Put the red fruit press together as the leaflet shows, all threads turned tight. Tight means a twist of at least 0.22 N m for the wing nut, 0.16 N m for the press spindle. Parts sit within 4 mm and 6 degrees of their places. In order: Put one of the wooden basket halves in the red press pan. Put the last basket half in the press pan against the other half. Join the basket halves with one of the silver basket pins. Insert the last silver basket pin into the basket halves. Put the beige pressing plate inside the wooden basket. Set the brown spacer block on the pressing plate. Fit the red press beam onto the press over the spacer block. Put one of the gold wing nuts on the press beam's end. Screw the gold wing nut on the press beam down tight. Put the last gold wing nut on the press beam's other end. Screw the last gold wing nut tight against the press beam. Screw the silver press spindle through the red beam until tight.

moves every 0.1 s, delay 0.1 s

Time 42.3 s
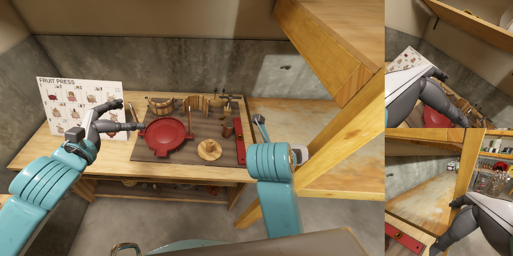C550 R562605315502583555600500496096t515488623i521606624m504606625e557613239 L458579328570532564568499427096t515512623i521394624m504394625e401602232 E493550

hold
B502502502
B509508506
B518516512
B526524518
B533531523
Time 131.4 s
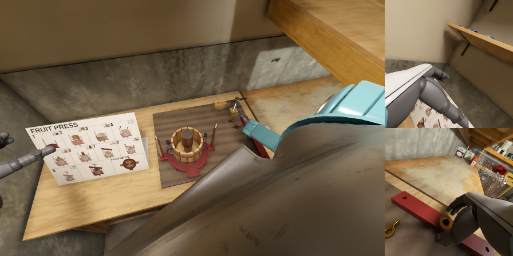C555 R586690371494597525598500522061t515508624i521585625m504585625e576601295 L411577294525532592597499474096t515512623i521394624m504394625e456611199 E461555

R499505500t500505500i500495500m500495500
Rt500504500i500495500m500495500
Rt500504500i500495500m500495500
Ri500495500m500495500
Rt500504500i500495500m500496500
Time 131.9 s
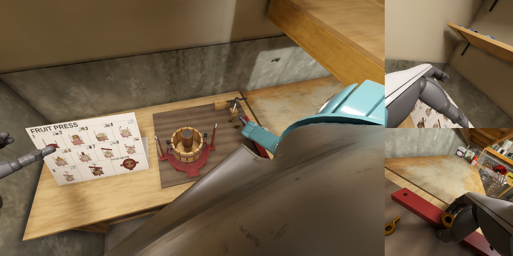C555 R585692371495597525598500522046t515516624i521577625m504577625e574602296 L411577294525532592597499474096t515512623i521394624m504394625e456611199 E461555

Rt500504500i500495500m500496500
Rt500504500i500495500m500496500
Rt500504500i500499500m500496500
Rt500499500i500501500m500495500
Rt500509498i500494498m500498499
Rt501521495i499486497m501495498
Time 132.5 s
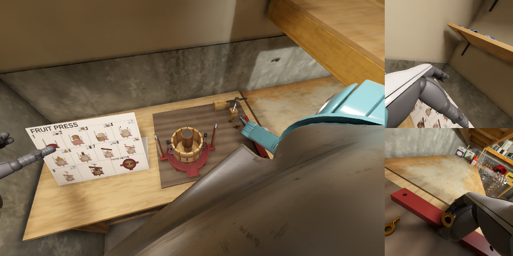C555 R585692371495597525598500522036t515520625i521572625m504571625e574602296 L411577294525532592597499474096t515512623i521394624m504394625e456611199 E461555

R500494500t503532490i499480494m501492497
R501485500m500491497
R501470501500499500500t503531490i499479494m500489497
R500456500500497500500e531488487
R499448499499492499500e538482487
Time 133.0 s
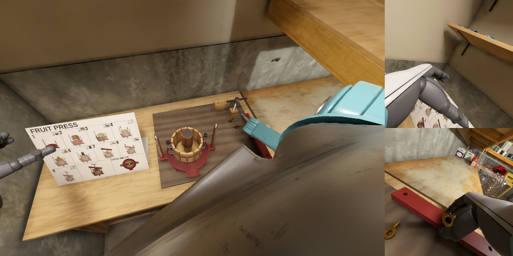C555 R586684370494597525597500523032t515523624i520570625m504570625e578601293 L411577294525532591597499474096t515512623i521394624m504394625e455611199 E461555

R498445499498485498500e540476489
R496445498498479498500e542470491
R495445497498476498500e542463494
R493446495497474498500e539458496
R490447495497472499500e535455497
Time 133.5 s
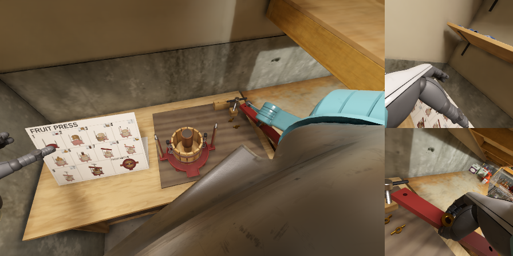C555 R584656369491598519585498553032t515523624i520569625m504570625e599586287 L411577294525532592597499474096t515512623i521394624m504394625e455611199 E461555

R486450493498472500500e531455495
R483453490498471500500e522466487
R478457486498471501500e512483478
R474462483499472501500e506494474
R469471479500472502500e501502474
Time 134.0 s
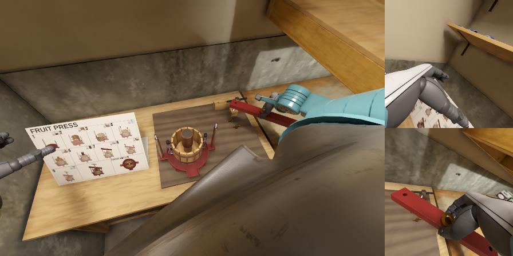C555 R574631363483598508546501589032t515523624i520569625m504570625e613568281 L411577294525532592597499474096t515512623i521394624m504394625e455611199 E461555

R464479476500472502500e497507477
R459487475500472503500e494513481
R456492476501474503500e491517487
R453495478501476504500e487522493
R451496482500478504500e489518504
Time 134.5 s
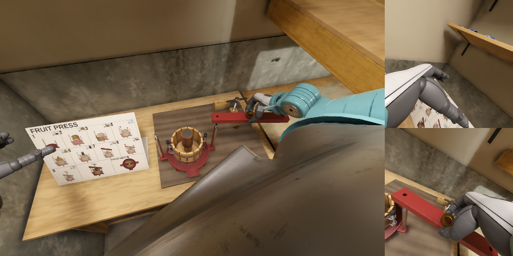C555 R553623350478597499498501600032t515523624i520569625m504570625e611573269 L411577294525532592597499474096t515512623i521394624m504394625e455611199 E461555

R450497486500484503500e490515516
R449498490500491502500e486519523
R448500494e479525527
R448501497
R448502499500500500500
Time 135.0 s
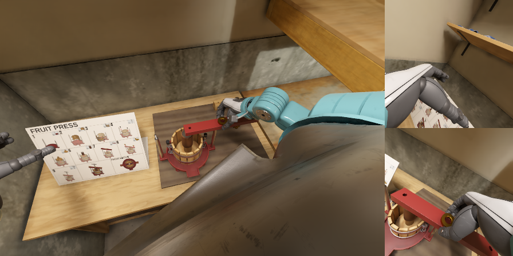C555 R525624344475597494477500597032t515523624i520569625m504570625e603585278 L411577294524532592597499474096t515512623i521394624m504394625e455611199 E461555

R448504501
R450504503
R453504503
R463504501
R476505500
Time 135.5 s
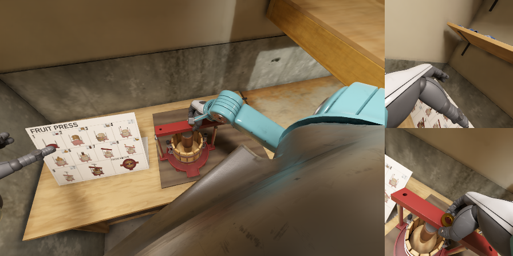C555 R499627345475597494478500597032t515523624i520569625m504570625e582599291 L411577294524532591597499474096t515512623i521394624m504394625e456611199 E461555

R488503500
hold
hold
Rt505531489
hold
